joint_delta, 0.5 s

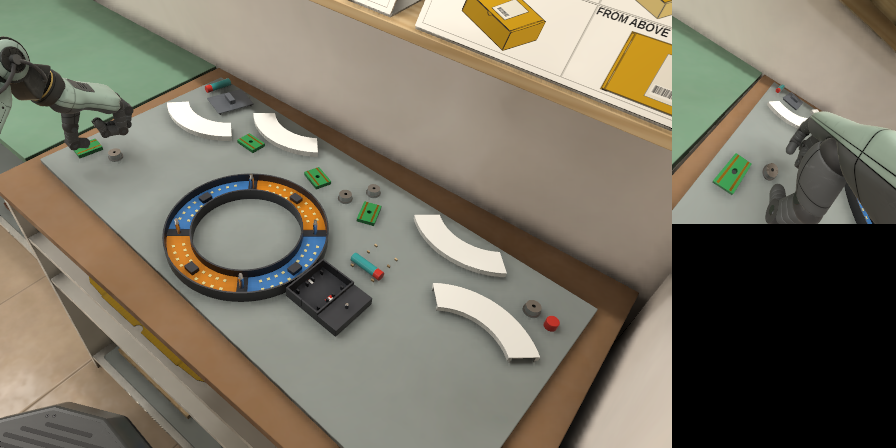R joints -2 3 115 -20 -87 34, 578 -37 828, 3 3 -100, 81 -59 1, 34, tips 21 20 134, 21 93 135, 8 52 89, -14 48 80. Torso joints 614. Base. Camera -176 -660 1510, 68 12 -72, 22 -97 5

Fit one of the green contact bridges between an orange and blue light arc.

R409530424441490586501t500499500i500500500m500500500r500500500 B500500500
